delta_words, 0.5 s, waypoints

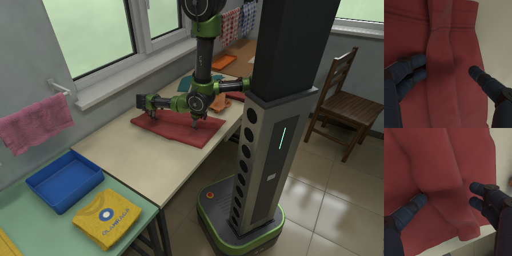R 22 795 1052, 10 92 38, 53 -37 76, 60, tips 0 -39 146, 12 38 147, -12 38 147. L -226 791 1156, 1 90 44, 53 -37 76, 59, tips 0 39 146, 12 -38 147, -12 -38 146. Base. Camera 979, -2 62 78, 100 3 0

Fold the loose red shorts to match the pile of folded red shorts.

R right 23 away 33 open 1t500501500i500500500m500499500 L right 21 away 30 tipaway 0 open 1i500500500m500500500 B500500500
